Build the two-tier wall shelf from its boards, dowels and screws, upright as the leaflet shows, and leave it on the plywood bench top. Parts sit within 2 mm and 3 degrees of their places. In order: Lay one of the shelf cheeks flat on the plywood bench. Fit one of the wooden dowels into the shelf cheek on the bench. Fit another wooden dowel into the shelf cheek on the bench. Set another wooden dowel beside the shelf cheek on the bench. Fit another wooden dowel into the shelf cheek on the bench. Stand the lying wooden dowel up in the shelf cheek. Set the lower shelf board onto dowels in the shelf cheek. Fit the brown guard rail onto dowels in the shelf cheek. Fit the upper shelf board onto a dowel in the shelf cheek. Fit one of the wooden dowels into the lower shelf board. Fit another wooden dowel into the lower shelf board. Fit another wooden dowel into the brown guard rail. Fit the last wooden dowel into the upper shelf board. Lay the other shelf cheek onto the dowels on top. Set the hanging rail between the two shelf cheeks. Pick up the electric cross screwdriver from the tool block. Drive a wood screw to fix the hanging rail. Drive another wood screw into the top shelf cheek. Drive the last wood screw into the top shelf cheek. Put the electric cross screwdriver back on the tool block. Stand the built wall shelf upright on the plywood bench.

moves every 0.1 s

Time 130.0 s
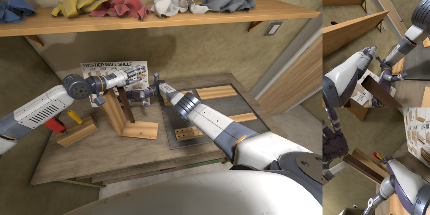C552 R460619348473498404404498527096t515464606i521630607m504630608r487631605l470623586e530594320 L466596355538585535437552443030t555396575i527356597m504347602r482355597l460378587e376578265 E486552

R518499498500504500500 L500486501
R523498497499506500500 L492485499500501500500
R534497497499509500500 L476484498
R545497496500511500500 L462484497500502500500
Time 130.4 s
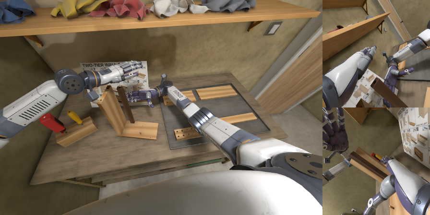C552 R470618348464497407407499536096t515464606i521630607m504630608r487631604l470624585e547609313 L461589354538585535436552443030t555396575i527356597m504347602r482355597l460378586e374575263 E486552

R552496496501512499500 L454485497l500499499
R554497499502512497500 L451488496500502499500l500498498
R555502506504512494500e554504482 L449489496499503499500
R551506514506510490500e546494492 L449489497l499498498
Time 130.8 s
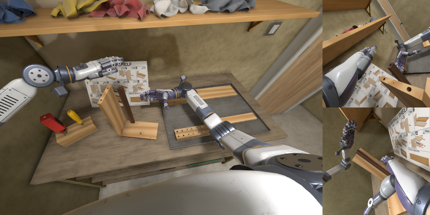C552 R492618348448503415415502552096t515464606i521630607m504630608r487631604l470624585e571616303 L441584353540585534435553445030t555396575i527356597m504347602r482355597l460377585e369574254 E486552

R547509520508508487500e537488499 L448490498500502500500
R544511523509507485500e531485503 L450491497500503500500
R543511524509507485500 L460492497l500501501
R544511524509507485500 L472494498
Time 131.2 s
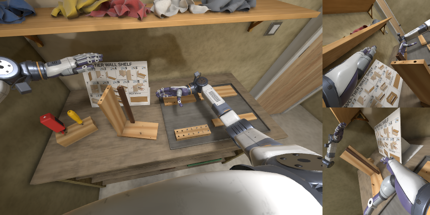C552 R510623357442524422422511562096t515464606i521630607m504630608r487631604l470624585e585611303 L422580351542585533433553448030t555396575i527356597m504347602r482355597l460376584e367572248 E486552

R545511525509507485500 L486497499
R544511525509507485500 L495499500
R544512525510507485500
R543512525510507485500
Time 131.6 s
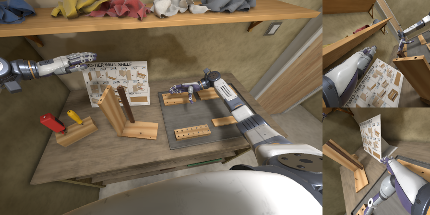C552 R529628368442546433432518572096t515464606i521630607m504630608r487631604l470624585e594604304 L418579351541585533433553447030t555396575i527356597m504347602r482355597l460377585e366572248 E486552

R543511525510507484500
R543511525510507484500
R543510525509506485500
R544510526510507485500
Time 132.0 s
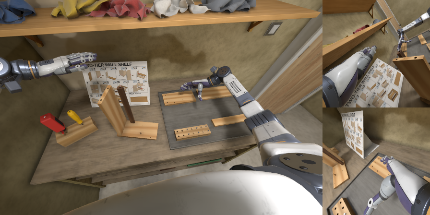C552 R547634379448567447444521580096t515464606i521630607m504630608r487631604l470624585e599598306 L418579351541585533433553447030t555396575i527356597m504347602r482355597l460377585e366572248 E486552

R544511526510507484500
R544511525510507484500e510486503
R544510525510507484500e508486503
R544510524510507485500e506489502
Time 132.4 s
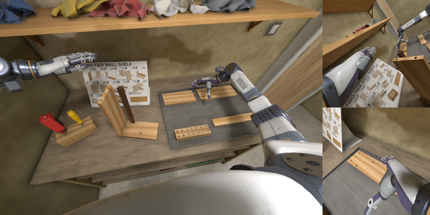C552 R566639391460584462457520588096t515464606i521630607m504630608r487631604l470624584e603592307 L418579351541585532433552447030t555396575i527356597m504347602r482355597l460377585e366572248 E486552

R545510524510506485500
R546510524510506484500
R545509524511507484500
R544510522511507485500
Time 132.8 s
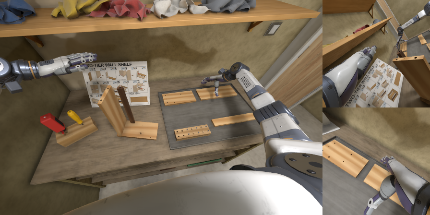C552 R586643401477595478470515594096t515464606i521630607m504630608r487631604l470624584e603589309 L418579351541585532433552447030t555396575i527356597m504347602r482355597l460377585e366572248 E486552

R545510521510506485500
R544510521510505485500
R537514518509505486500
R528519514507504489500
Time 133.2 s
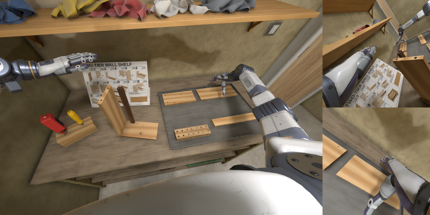C552 R604648410496600492480507598096t515464606i521630607m504630608r487631604l470624584e602587311 L418579351541585532433552447030t555396575i527356597m504347602r482355597l460377585e366572248 E486552

R515524508504502494500
R505524503
R500516501
R499506500
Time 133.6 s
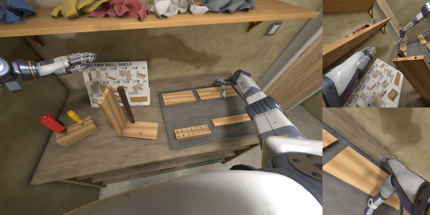C552 R609657412501600495482505598096t515464606i521630607m504630608r487631604l470624584e597588314 L418579351541585532433552447030t555396575i527356597m504347602r482355597l460377585e366572248 E486552

hold
hold
R500501500
R500505500
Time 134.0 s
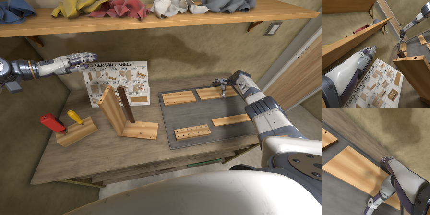C552 R608657412501600496482504598096t515464606i521630607m504630608r487631604l470624584e597589314 L418579351541585533433553447030t555396575i527356597m504347602r482355597l460377585e366572248 E486552

R500510500
R500512500
R499511500
R500509500
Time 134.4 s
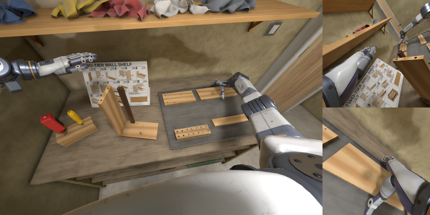C552 R608661412501600496482504598096t515464606i521630607m504630608r487631604l470624584e593589316 L418579351541585532433552447030t555396575i527356597m504347602r482355597l460377585e366572248 E486552

R500509500
hold
R500502500500501499500
hold
